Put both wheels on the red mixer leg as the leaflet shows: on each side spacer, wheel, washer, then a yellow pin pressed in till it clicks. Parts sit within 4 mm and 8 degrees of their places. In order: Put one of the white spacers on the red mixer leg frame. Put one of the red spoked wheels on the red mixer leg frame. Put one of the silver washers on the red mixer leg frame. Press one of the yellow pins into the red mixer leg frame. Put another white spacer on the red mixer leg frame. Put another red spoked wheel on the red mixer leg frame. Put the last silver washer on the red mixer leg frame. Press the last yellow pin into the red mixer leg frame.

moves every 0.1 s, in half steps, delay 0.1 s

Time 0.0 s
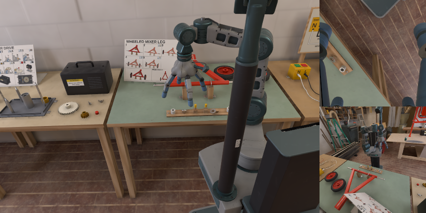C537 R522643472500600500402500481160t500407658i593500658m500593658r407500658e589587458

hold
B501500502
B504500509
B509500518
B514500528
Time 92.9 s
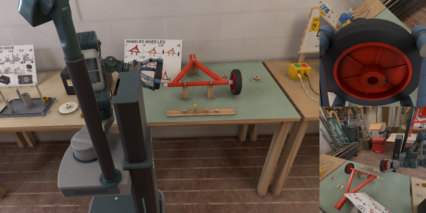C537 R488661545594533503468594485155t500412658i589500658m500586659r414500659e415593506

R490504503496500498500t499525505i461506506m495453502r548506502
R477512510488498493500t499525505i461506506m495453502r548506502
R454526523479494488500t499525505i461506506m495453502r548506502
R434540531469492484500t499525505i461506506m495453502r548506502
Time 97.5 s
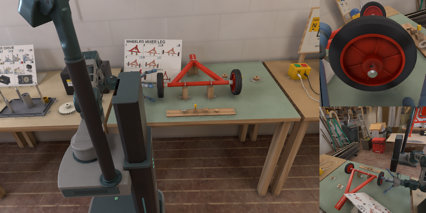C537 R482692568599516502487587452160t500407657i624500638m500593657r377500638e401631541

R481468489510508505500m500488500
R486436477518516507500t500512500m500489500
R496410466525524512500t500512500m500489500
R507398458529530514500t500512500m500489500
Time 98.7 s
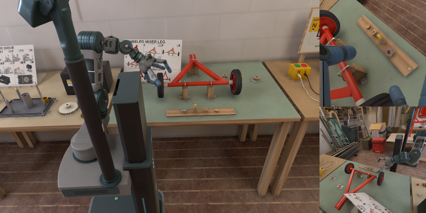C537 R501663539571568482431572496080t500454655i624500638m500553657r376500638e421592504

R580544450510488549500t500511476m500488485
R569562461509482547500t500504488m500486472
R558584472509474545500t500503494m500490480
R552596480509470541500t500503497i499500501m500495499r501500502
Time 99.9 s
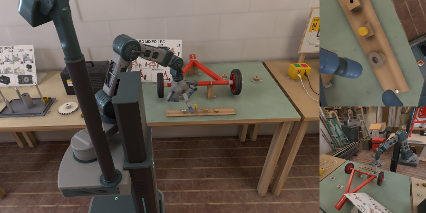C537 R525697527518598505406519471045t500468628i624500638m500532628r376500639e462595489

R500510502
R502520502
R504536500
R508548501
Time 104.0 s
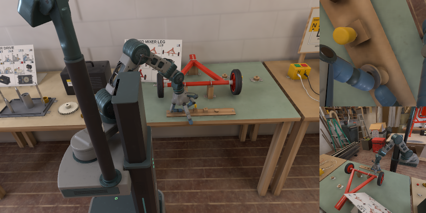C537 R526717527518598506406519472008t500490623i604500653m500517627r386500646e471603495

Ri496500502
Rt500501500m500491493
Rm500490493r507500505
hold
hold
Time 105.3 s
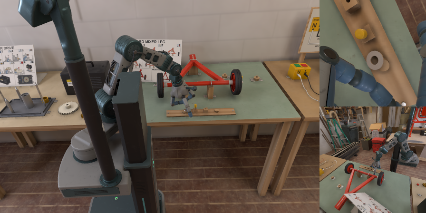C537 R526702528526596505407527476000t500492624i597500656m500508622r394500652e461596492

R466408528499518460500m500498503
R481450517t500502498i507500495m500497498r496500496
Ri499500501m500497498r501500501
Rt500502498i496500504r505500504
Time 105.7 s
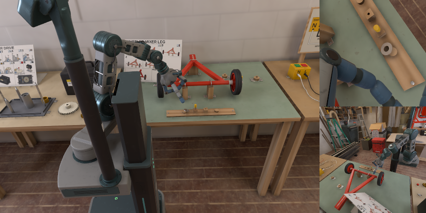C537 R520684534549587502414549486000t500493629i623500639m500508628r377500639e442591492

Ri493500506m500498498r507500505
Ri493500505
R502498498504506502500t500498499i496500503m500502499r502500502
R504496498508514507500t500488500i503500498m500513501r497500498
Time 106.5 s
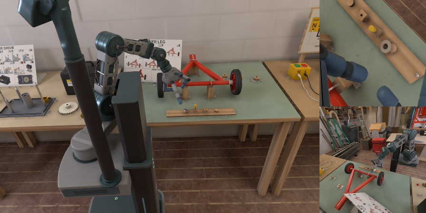C537 R522683533542591502409541510031t500474628i622500640m500525627r378500640e445592492

R524530470520570534500m500503500
R526542472513570535500
R526548480509564535500
R525546490506552531500
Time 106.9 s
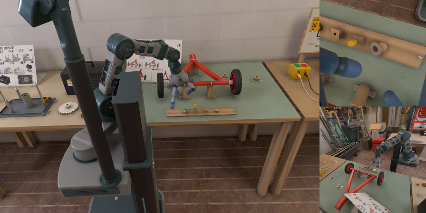C537 R526689528520598499421516559046t500467628i624500638m500533627r376500638e457596493

R518536497502538522500
R512524501503524514500
R506514502501512508500
hold
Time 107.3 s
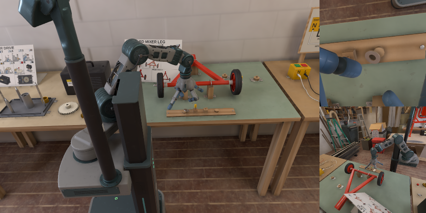C537 R529697527502600499441502581046t500467628i624500638m500532627r376500638e470603495

hold
R498498500
hold
R500504500502500500500
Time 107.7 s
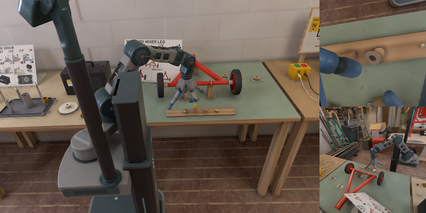C537 R530697527500600499443501582046t500467628i624500638m500532627r376500638e471604495

R500512500
R500528500502504500500
R500544500
R500556500500506500500
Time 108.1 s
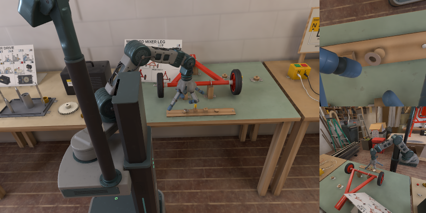C537 R530700527500600500444500583046t500467628i624500638m500532627r376500638e472605495

R500558498502506500500
R500550498502504500500
R500536498
R500528500
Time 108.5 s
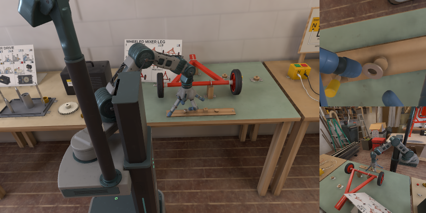C537 R530712526500600500447499585046t500467628i624500638m500532627r376500638e476609496

R500524502
R500518500
hold
hold
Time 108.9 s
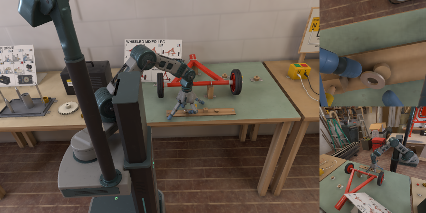C537 R530717527500600501447499585046t500467628i624500638m500532627r376500638e478611497

Rt500501500m500499500
Rt500505499m500495500
hold
Rt500505499m500495500
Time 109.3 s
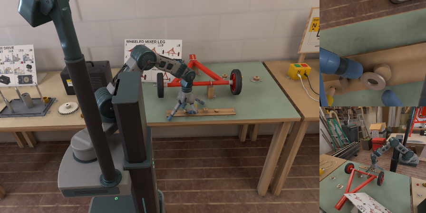C537 R530717526500600501447500585041t500470628i624500638m500530627r376500638e478611497

Rt500505500m500495500
Rt500505500m500495500
Rt500505500m500495500
Rt500503500m500495500
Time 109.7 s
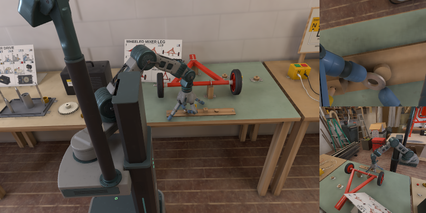C537 R530717526500600501447500585029t500476627i624500638m500524627r376500638e478611497

Rt500501499i499500500m500498498
R498502500t500501498i498500502m500498497r502500502
Rt500503498i495500504m500496497r504500503
R498494500i494500505r504500504
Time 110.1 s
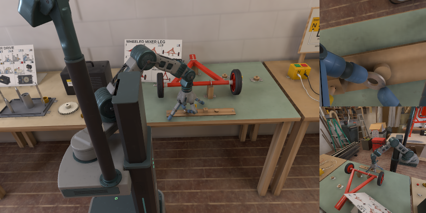C537 R530717526500600501447500585026t500478627i623500639m500523627r377500639e477611497

R500482500i494500505r504500504
R500468500i494500505m500495497r506500505
R500458500i494500505r504500503
R500460500
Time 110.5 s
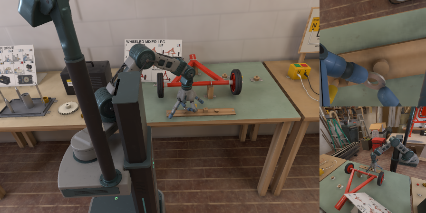C537 R530712526500600501447500585026t500478627i616500645m500523628r383500644e476610497

R500472500t500504497i497500502m500494495r504500503
R500486500m500493495r506500504
hold
Rt500505497i496500502m500492494r505500503
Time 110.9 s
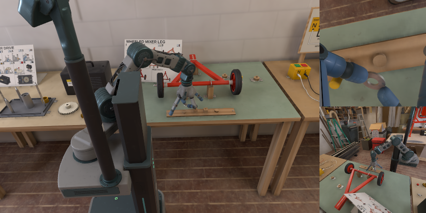C537 R530707526500600501447500585026t500478627i612500648m500523627r388500648e474607496

Rt500505496i495500503r506500504
Ri494500504m500491493r507500504
R496490502498498496500t500506496i493500504r507500504
R486474503497492490500
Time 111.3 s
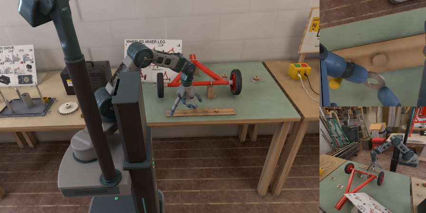C537 R530707526500600500447500585026t500478627i606500651m500523627r395500652e474607496

R469446508494484477500i495500502m500490492r505500503
R453416511491474463500t500506495i495500502r505500502
R441400516485466455500
R432396519484464451500
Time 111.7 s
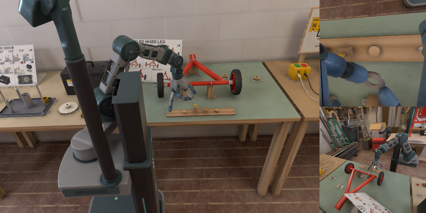C537 R523694528520598497436515576026t500478628i600500655m500523627r401500655e460599496

R428404529480462450500
R421416538478462448500e382476489
R414434554476460448500e398488503
R411448564472460448500
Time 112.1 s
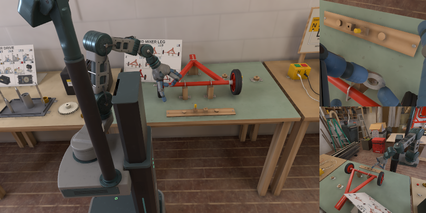C537 R508674535555583496430549552026t500478627i599500655m500523628r403500655e431590493

R406462573468458448500
R406474579466458449500
R412496576461456451500
R423522569457454453500
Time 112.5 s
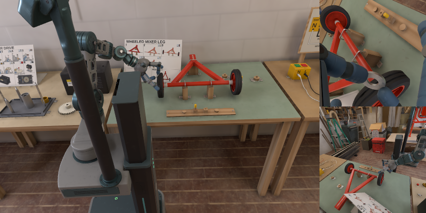C537 R490667551582558501443580516026t500478627i598500655m500523628r403500655e414591500

R435554561449452454500
R446582554441450458500
R456594547439452461500
R467594536442458466500
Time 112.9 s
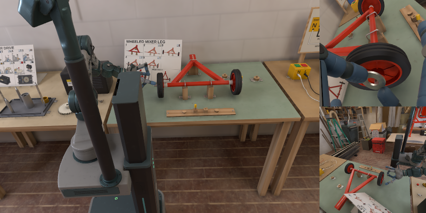C537 R478679563593533515473590466026t500478627i598500655m500523628r402500655e402602520

R478576524456468475500
R485552517471478484500
R491526507487488491500
R498510502494496498500
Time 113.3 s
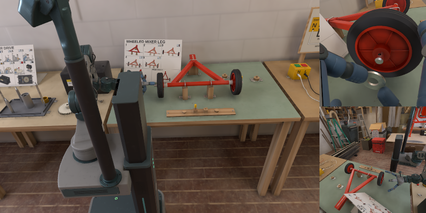C537 R473692569594523527498578438026t500478627i598500655m500523628r402500655e396620535

hold
hold
Rt500506496i502500499r497500499
Ri509500495r491500495
hold
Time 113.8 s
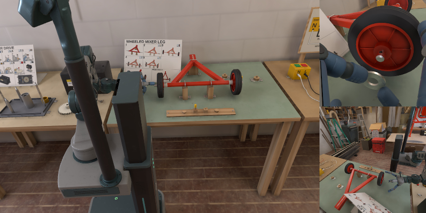C537 R473693569593524527499578437026t500478627i599500655m500523628r402500655e396621536

Ri509500495r491500495
Ri508500495r492500495
Ri508500495r492500495
Ri508500494r492500494
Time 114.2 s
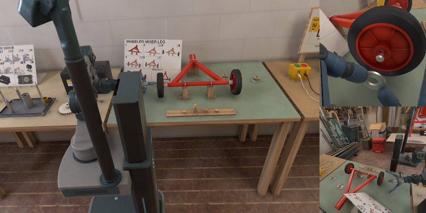C537 R473693569593524527499578437025t500478628i609500649m500523627r391500649e396621536

Ri508500494r492500494
Ri508500494r492500494
hold
hold
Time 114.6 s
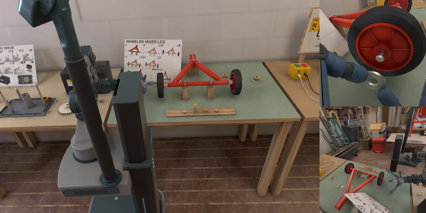C537 R473693569593524527498578437025t500478628i619500642m500523627r382500643e396621536

R522500500500500498500
R544500499500502496500
R552500498500504496500
R542500499500502496500
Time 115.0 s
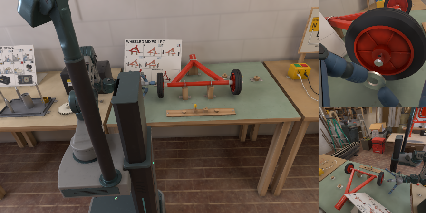C537 R478693569594522526499578437025t500478628i622500640m500523627r379500640e399622537

R530500500
R524500500
R522500500
R522500500
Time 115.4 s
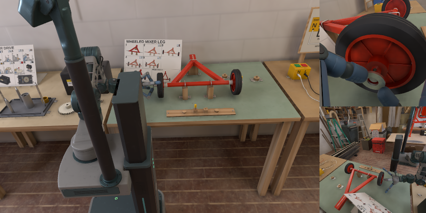C537 R485693569595521525500578437026t500478628i622500640m500523627r379500640e405623538

R522500500
R522500500
R514500499
hold
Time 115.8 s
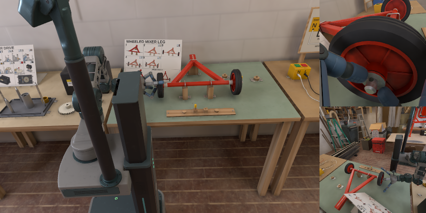C537 R490693569595521525500578437026t500478628i622500640m500523627r379500640e410623538

Ri503500497r496500496
hold
Rt500505497i502500498m500492494r498500498
Rt500502499i499500501m500497498r501500501
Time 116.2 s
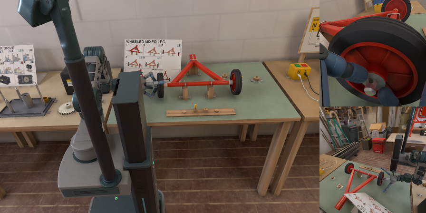C537 R490693569594521526500578437026t500478628i624500638m500523627r376500638e410623538

Rt500499500i498500502m500501500r503500503
Rt500496500i498500502m500504500
Rt500494500m500506500
Rt500490501i501500500m500510500r499500500
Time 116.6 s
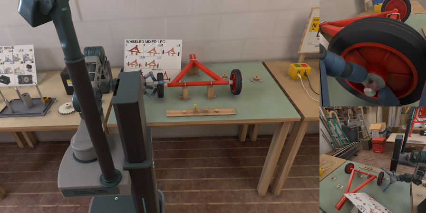C537 R490693569595521525500578437030t500476627i623500639m500525627r378500640e410623538

Rt500493500m500506500
Rt500497500i501500499m500503500r498500499
R496498500
R482500501
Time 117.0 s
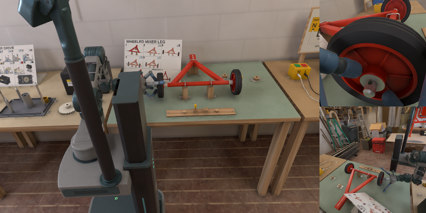C537 R491693569595521525500578437045t500468628i624500638m500532627r377500639e410623538

R468500500
R460500501
R462500501
R476500500
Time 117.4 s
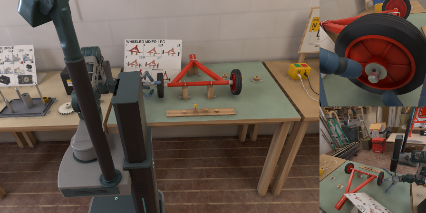C537 R484693569594521526500578437044t500468628i624500638m500532627r376500638e405623538

hold
hold
hold
Rt500500501m500500501
Rt500494510m500506510
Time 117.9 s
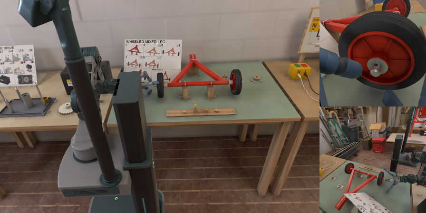C537 R482693569595521525500578437044t500468628i624500638m500532627r376500638e403623538

Rt500477524m500525526
Rt500458528m500547529
Rt500449517m500553518
Rt500466506m500537506
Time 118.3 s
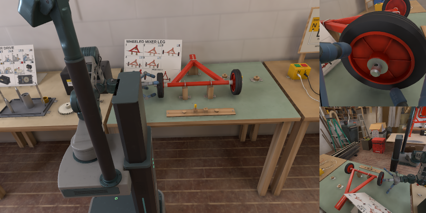C537 R482693569595521525500578437111t500434657i624500638m500565656r376500638e403623538

Rm500519499
Rt500494499
hold
R498500500t500504499m500494500
R490500499t500511499m500488500
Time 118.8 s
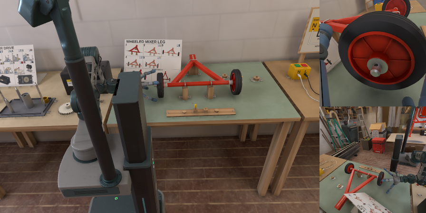C537 R482693569595521525500578437160t500408658i624500638m500593658r376500638e403623538

R480496499502502500500t500511500m500489500
R471482490513514509500t500511499m500489499
R469464482527528520500t500511500m500489500
R476446470540540529500t500511500m500489500
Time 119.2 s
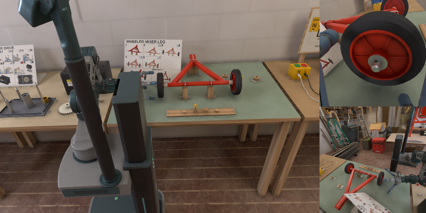C537 R478692568595522522496580440140t500421658i624500638m500580658r376500638e399621536

R485436463548550536500t500512500m500488500
R493434461551554540500t500511500m500489500
R501434458551554540500t500511500m500489500
R515438457551556538500t500512500m500489500
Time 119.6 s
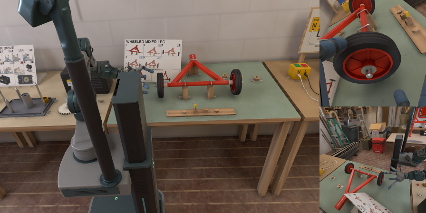C537 R474680560591541502461589476111t500436658i624500638m500566658r376500638e399605523

R531442454550558536500t500512500m500489500
R552448452550558536500t500512500m500488500
R566452449552560534500t500512500m500488500
R584456446550562532500t500512500m500488500
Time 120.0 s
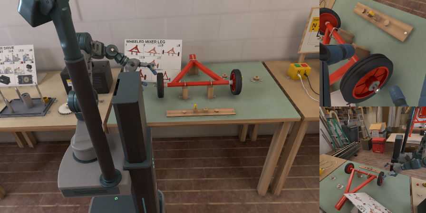C537 R479668550575565487440574529083t500451658i624500638m500553658r376500638e407594508

R596462447548562532500t500513500m500487500
R604474447548564532500t500513500m500487500
R604486447544566529500t500512500m500487500
R604502451540570527500t500506500m500487500
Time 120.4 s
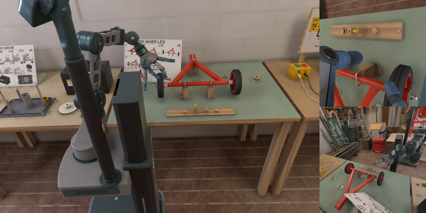C537 R498661539550585486452542577052t500467658i624500638m500538658r376500638e422591499

R601518457536574525500t500504500m500494500
R599536461532578522500t500502499m500498499
R597552465529580520500t500501500m500498500
R596566471527584520500
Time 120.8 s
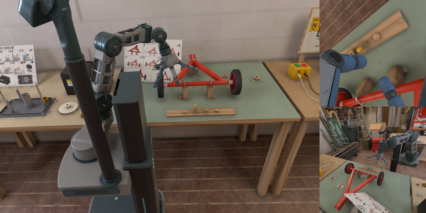C537 R518665530527596489497512599034t500474658i624500638m500528658r376500638e443595499

R594574473522584522500m500498500
R584570474519576519500
R570562479517564515500e594552475
R549544486513546511500
